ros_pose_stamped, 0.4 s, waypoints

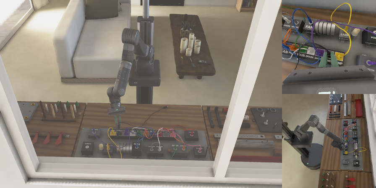R 684 -165 104, 54 15 -83, 27 -96 0, 11. Base. Camera 1991 12 1422, -78 -2 -63, -3 100 0
pose: {position: {x: 0.6843, y: -0.1652, z: 0.1039}, orientation: {x: -0.947, y: -0.128, z: -0.291, w: 0.040}}
gripper: {position: 0.0106}
base: {forward: 0.0000, left: 0.0000, turn_left: 0.000}

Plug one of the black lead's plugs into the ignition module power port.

pose: {position: {x: 0.6856, y: -0.1642, z: 0.0865}, orientation: {x: -0.947, y: -0.128, z: -0.293, w: 0.039}}
gripper: {position: 0.0000}
base: {forward: 0.0003, left: 0.0000, turn_left: 0.000}
